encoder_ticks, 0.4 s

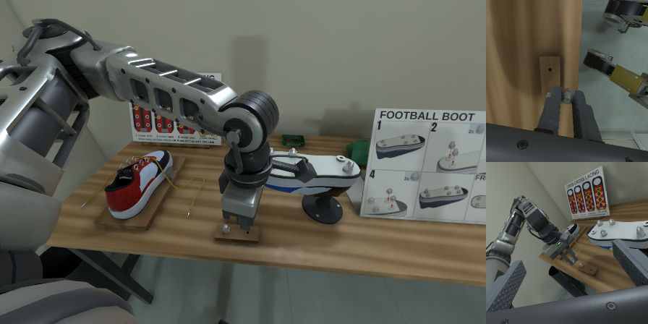R joints 22 41 31 134 -59 84 9, 299 -191 340, 28 95 -16, 88 -32 -37, 110. L joints 113 38 -103 132 -76 79 8, 297 104 131, 1 0 -100, -99 -12 -1, 16. Torso joints 343. Base. Camera 119 35 428, 72 32 -62, 41 -91 0
2302,2520,2401,3576,1376,3004,2154,110,3328,2480,880,3548,1183,2951,2134,16,343,0,0,2048

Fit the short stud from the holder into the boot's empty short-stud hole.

2300,2519,2401,3576,1376,3005,2153,110,3419,2471,928,3434,1319,3030,2237,0,343,0,0,2048
